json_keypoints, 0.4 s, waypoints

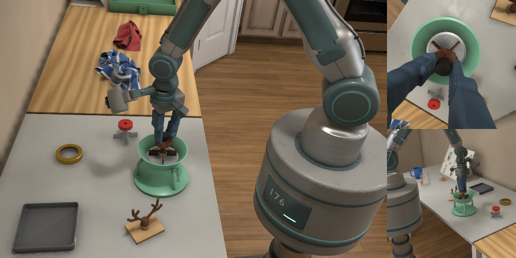R 305 -369 174, 0 -2 -100, 100 -10 1, 26. Base. Camera 870 352 920, -55 -57 -61, -77 63 10
{"arm": {"points": [304.1, -367.1, 294.1, 281.7, -366.8, 174.0, 327.5, -371.3, 174.3]}, "base": [0.0, 0.0, 0.000]}

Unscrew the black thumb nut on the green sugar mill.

{"arm": {"points": [299.4, -356.8, 293.9, 293.5, -365.1, 173.9, 306.5, -349.8, 173.9]}}
